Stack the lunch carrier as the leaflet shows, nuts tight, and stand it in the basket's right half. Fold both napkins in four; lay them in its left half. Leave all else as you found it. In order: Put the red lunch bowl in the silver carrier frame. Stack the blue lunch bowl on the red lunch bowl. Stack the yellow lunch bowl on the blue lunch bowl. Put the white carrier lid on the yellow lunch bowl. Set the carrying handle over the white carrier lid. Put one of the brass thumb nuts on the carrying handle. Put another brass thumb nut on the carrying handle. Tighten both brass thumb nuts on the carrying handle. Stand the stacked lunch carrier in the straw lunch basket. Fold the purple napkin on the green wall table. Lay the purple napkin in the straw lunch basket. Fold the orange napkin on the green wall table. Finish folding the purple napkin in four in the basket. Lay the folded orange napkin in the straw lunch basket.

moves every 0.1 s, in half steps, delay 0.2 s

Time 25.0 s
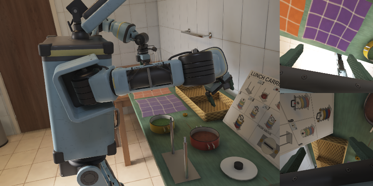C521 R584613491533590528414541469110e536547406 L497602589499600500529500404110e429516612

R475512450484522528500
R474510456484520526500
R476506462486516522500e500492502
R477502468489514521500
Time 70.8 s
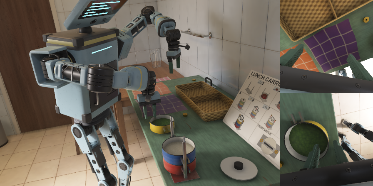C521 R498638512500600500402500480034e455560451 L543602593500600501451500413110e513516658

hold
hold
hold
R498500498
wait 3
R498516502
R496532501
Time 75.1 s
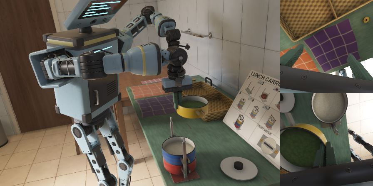C521 R529602456499600500402499482003e452546449 L543602593500600501451500413110e513517658

R473492413e471500475
R474498433e475502478
R481498455e482500485
R491498478500500498500e489500492
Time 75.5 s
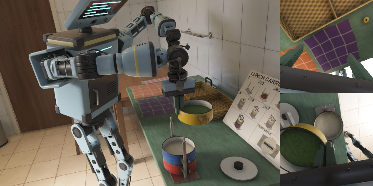C521 R525600436499600500401499483003e448546444 L543602593500600501451500413110e513517658

hold
hold
hold
hold
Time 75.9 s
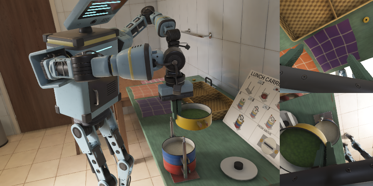C521 R523600431499600500401499483003e447546443 L543602593500600501451500413110e513517658

R481500503499502496500
R458502508499504496500
R442504511500504498500
R441508515502504498500
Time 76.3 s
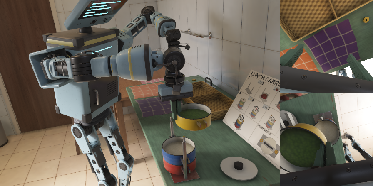C521 R520600432500600499401500484003e441546439 L543602593499600501451500413110e513517658

R454520511
R472530508e472506484
R489538504
R498540502
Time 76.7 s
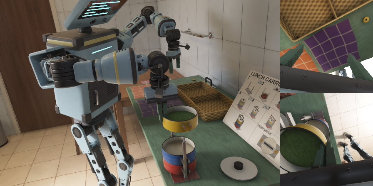C521 R509604434501600500401501486003e431547432 L543602593500600501451500413110e513517658

R500544500
R500544498498502498500
R502546498
R500550498
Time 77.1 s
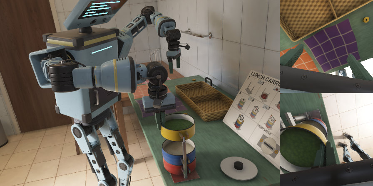C521 R508613435501600500401501486003e431551432 L543602593499600501451500413110e513516658

R500542498
R502532498
R502522500
R502518500
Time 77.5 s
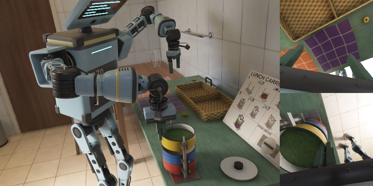C521 R508623434501600499401501487003e431556432 L543602593499600501451500413110e513516658

R500510500e504498501
hold
hold
R500502500502500500523
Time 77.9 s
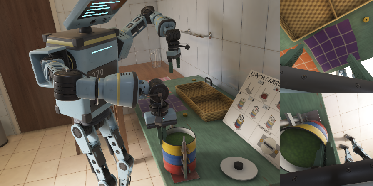C521 R508627434501600499401501487003e432556432 L543602593500600501451500413110e513516658

hold
hold
hold
R500496500
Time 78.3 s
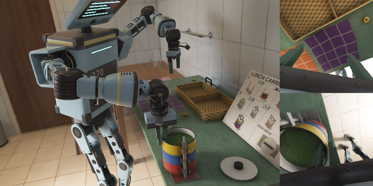C521 R508627434501600500401501486026e432556432 L543602593499600501451500413110e513516658

R500480500
R500458500
R500436500
R500426500500498500519
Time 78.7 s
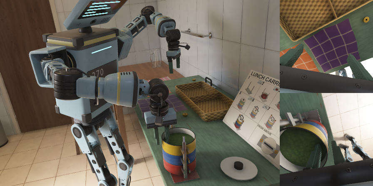C521 R508624434501600500401501487026e431555432 L543602593499600501451500413110e513516658

R506428503500494500500
R514446504500486502500
R529494509502478502500
R543536513502474502500e545514525
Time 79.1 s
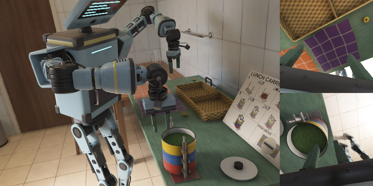C521 R509609434501600500401501483045e432549433 L543602593500600501451500413110e513516658

R539546512500476502500e543516525
R527530506500484500500
R514512502500492498500
hold
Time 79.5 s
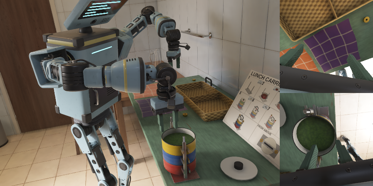C521 R517615437499600500406499466045e441552437 L543602593499600501451500413110e513517658

hold
hold
hold
hold
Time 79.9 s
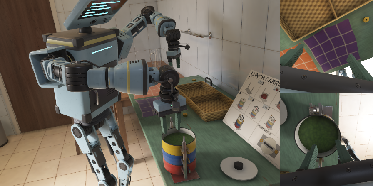C521 R518616437500600501407500464045e441552438 L543602593500600501451500413110e513517658

L500498500498496502500
L500498500496492501500
L502498500492488501500e493500507
L502496498490484502500
L502492498487480504500e488498514
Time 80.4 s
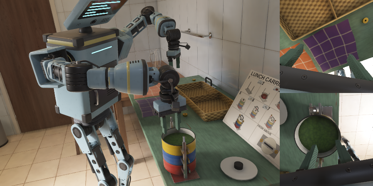C521 R518616437500600501407500464045e441553438 L543602593499600498455498411110e512517659

L503490496483476505500e485498516
L505490497481472505500e484504522
L507490497481468507500e484506524
L509484493476464509500e482506524
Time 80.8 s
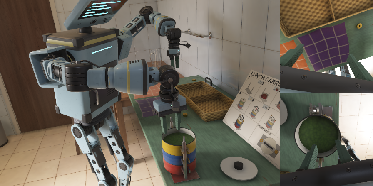C521 R518616437500600501407500464045e441552438 L544600592497599487471487405110e509517663

L511482492472460510500e480508527
L515480492470456512500e477512533
L520474491468454511500e475512533
L524474491465452515500e477516531
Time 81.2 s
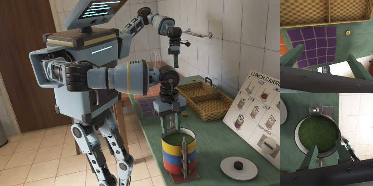C521 R518616437500600501407500464045e441552438 L546597591497595468500468405110e505519669

L528470490461448516500e477520531
L534464491459446518500e474524535
L539466496458446522500e479530533
L545464499454444523500e479532531
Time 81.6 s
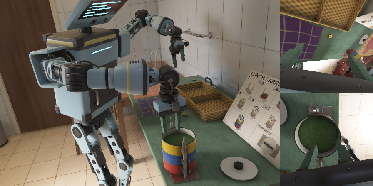C521 R518615437500600501407500464045e441553438 L552590589505582443539446425110e499523676

L548460501452442525500e479534529
L553464508451442531500e484540528
L557464513448444533500e486542524
L560466515446444534500
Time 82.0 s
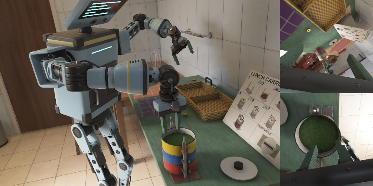C521 R518616437500600501407500464045e441553438 L562582589521561423574439472110e495531683

L564476520446444538500
L565480524443446540500
L562490528443448544500
L562500528444450546500
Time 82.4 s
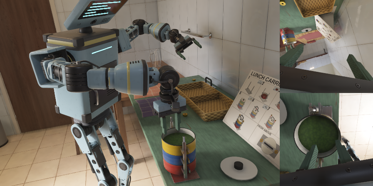C521 R518616437500600501407500464045e441552438 L576575594544536417588462530110e493540687

L561510526446450548500
L557520523446452550500
L552530518448456551500
L547538511450458551500
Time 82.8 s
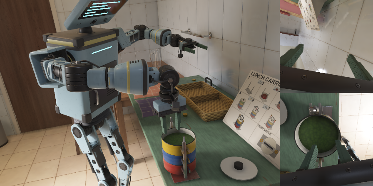C521 R518616437500600501407500464045e441553438 L589576600565521427572514568110e495550687

L542548506452460551500
L535552499456462552500
L528556492460464552500e530526478
L518558487463466553500e532516475
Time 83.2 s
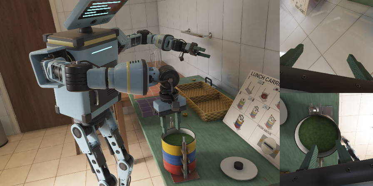C521 R518616437500600501407500464045e441553438 L599586603578524442533563570110e501559684

L513564482463462557500e537510469
L506564477469464556500e537510467
L499558480476468551500e533502471
L491556480481470548500e533496469
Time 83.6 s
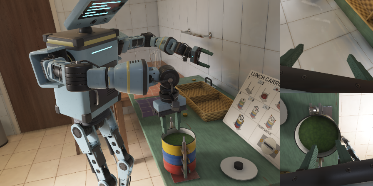C521 R518615437500600500407500464045e441552438 L603599600579541454486585551110e508562678

L488544484485470542500e531490470
L486540488490470541500e529488470
L483536491494470540500e527486472
L481530495496470536500e525480471
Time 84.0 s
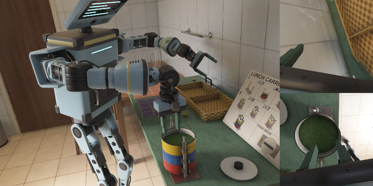C521 R518616437500600501407500464045e441553438 L601610596571561465447579531110e514560672

L478526501499472534500e522478473
L479516507499472530500e517476478
L478514511502474529500e516476478
L480510513504476525500e513474480
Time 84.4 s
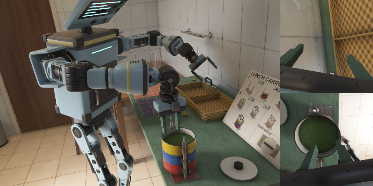C521 R518616437500600501407500464045e441552438 L596616596558578478422562514110e519555666

L481502515505476521500e511474481
L479504515507476521500e511476483
L481498515507478517500e508476485
L483496518506480515500e506478487
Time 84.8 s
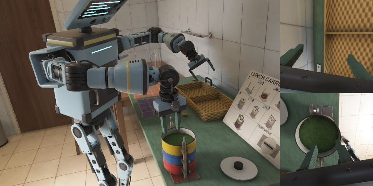C521 R518616437500600501407500464045e441552438 L592618599546588490411546499110e522550663

R500498500 L487492518504482513500e503478490
L487494516506484511500e503480490
L488496512507486509500e503486490
L491490509503488507500e501486494
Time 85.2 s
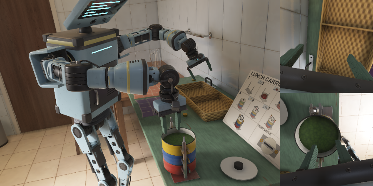C521 R518616437500600501407500464045e441553438 L588617602537593500408536488110e523545660

L493494509503492507500e501488494
L495498507503494505500e503492494
L497498506502496502500
hold
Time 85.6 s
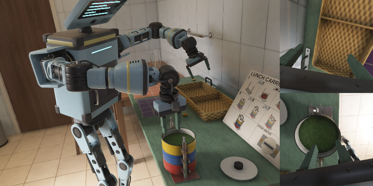C521 R518616437500600501407500464045e441552438 L586616604531595506407532481110e523543659

hold
hold
hold
L502502502500500500495
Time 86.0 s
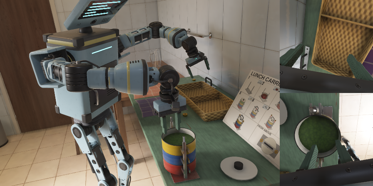C521 R518616437500600501407500464045e441552438 L586616605531595506407531480110e523543659

L507506517
L514512539500500502490e493524517
L525520563
L534528582500500500489
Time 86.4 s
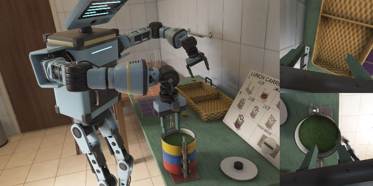C521 R518616437500600501407500464045e441552438 L587617607530595506407531480098e522545661

L537532589
L538532593500500500490
L540530595
L540530595500500498489
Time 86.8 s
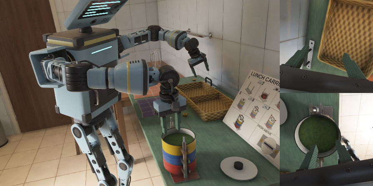C521 R518616437500600501407500464045e441553438 L594623625530595506407530480077e518550667

L538532593
L538532593500500500491
L537528589
L534526580500500498496
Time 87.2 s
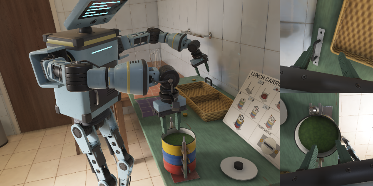C521 R518616437500600501407500464045e441552438 L602630646530595506407530480056e518554668

L525518559e515508484
L515512537
L508504515
hold
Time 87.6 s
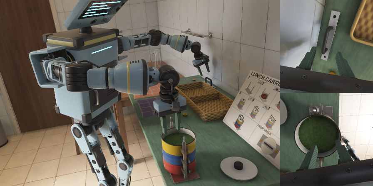C521 R518616437500600500407500464045e441552438 L608635662530595506407531480050e520556665

hold
hold
L507518497
L513536494502500500500
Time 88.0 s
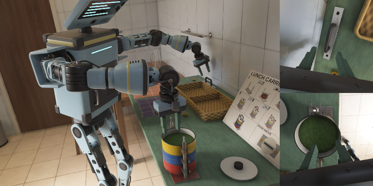C521 R518616437500600501407500464045e441552438 L609635663530595506407531480050e520557665

L515542494
L515538496
L512534500
L512532502
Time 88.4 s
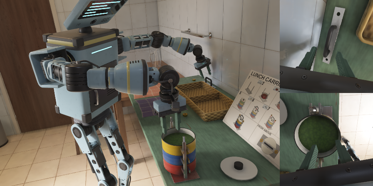C521 R518616437500600501407500464045e441552438 L611643662530595507407531480050e524562659

L510532503
L510528502
L506516501
hold
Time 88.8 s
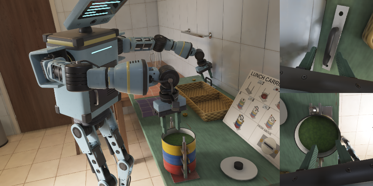C521 R518616437500600501407500464045e441552438 L614650663530595507407531480050e527568652

L500500500
L500500500500500500460
L500500500500500500460
L500500500500500500460
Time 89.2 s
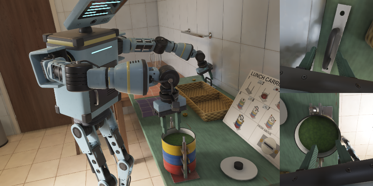C521 R518616437500600501407500464045e441552438 L614651663530595507407531480050e527569652

L500500500500500500470
hold
hold
hold
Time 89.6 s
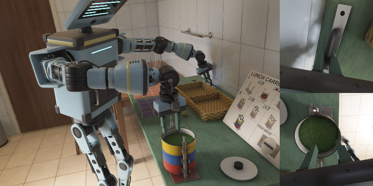C521 R518616437500600501407500464045e441552438 L614651663530595507407531480011e527569652

hold
R509492518500500500503 L494482499
R519482535500500500507 L488462498
R528472553 L482444501
R533472562498500500503 L471436506e471448556
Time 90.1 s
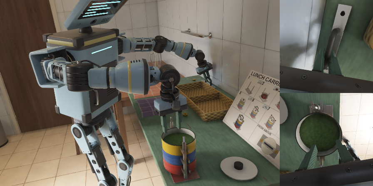C521 R520614440500600501407500464052e443552439 L613647662530595507407531480011e526565656

R528476553 L461428516
R521482536 L453422527
R509492518 L450426533
L450434533
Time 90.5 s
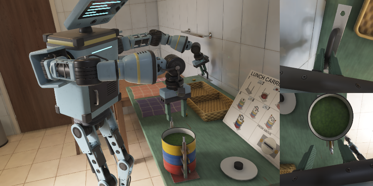C521 R526609452500600500407500464055e449549445 L605631665530595507407531481011e516555670

L457456528
R500500498 L466480523
L482494511
L493500503
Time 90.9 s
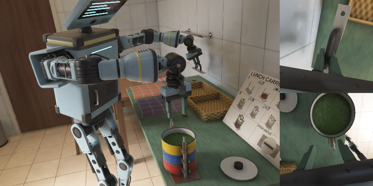C521 R526609452500600500407500464055e449549445 L596621672530595507407531481011e505555681

hold
L500500500
hold
B501498501
B503494504
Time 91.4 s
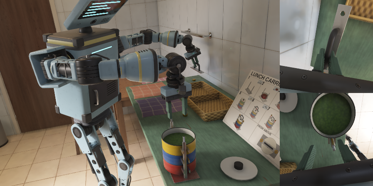C521 R526608452500600500407500464055e449549445 L595621672530595507407531481011e504556681

B506490506
B509486509
B511483511
B513479513
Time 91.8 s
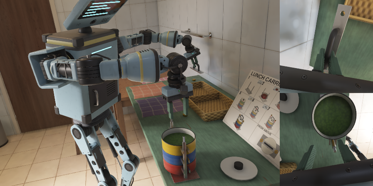C521 R528608450500600500407500463055e451549441 L593621671530595507407531479011e502556678

B515476516
B517473518
B518471519
B520468520
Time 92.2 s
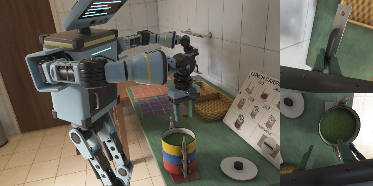C521 R534608443500600500409500458055e458549430 L589621666530595509408531474011e497556670

B521466522
B522465523
B523464524
B524463524
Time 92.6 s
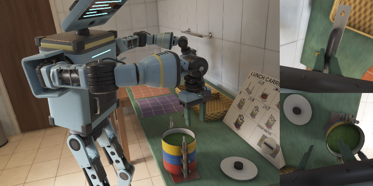C521 R543608433500600500412500452055e468549416 L582621660529595511410531468011e491556657

B524463524
B523463524
B523464524
B522465523
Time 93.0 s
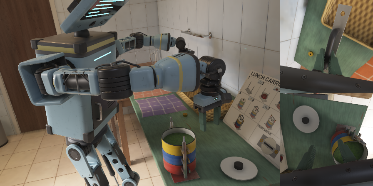C521 R554609423500600500416500446055e480549400 L576621652528595513413531462011e485556643

B521466522
B520467521
B519470520
B518473518
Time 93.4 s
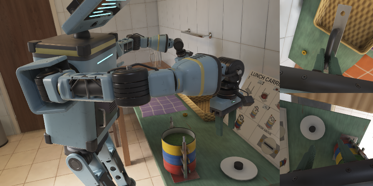C521 R564609414500600500420500440055e492549386 L571621645527595515416531456011e481556629

B516475516
B513478514
B511482512
B509486509
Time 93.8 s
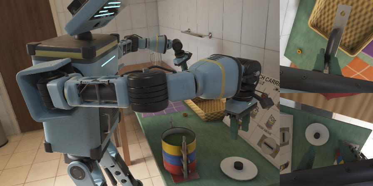C521 R572609409500600500423500436055e502549377 L567621639526595516418531452011e478556619

B506490507
B504493504
hold
hold
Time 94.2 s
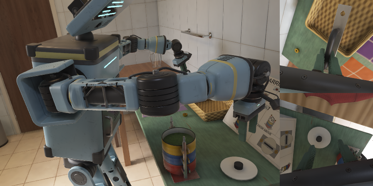C521 R576609406500600500424500435055e506549373 L566621636526595517419531450011e477556614

hold
hold
hold
hold
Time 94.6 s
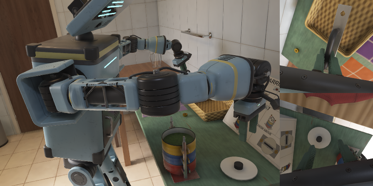C521 R576608406500600500424500435055e506549373 L566621636526595517419531450011e477556614

R501516508
R503534519
R506556527
R507570535
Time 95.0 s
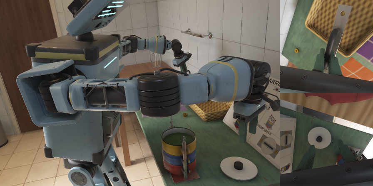C521 R576612408500600500424500435055e507551374 L566621636526595517419531450011e477556614

R506580539
R508580540
R508576538e514536541
R507570535e510532540
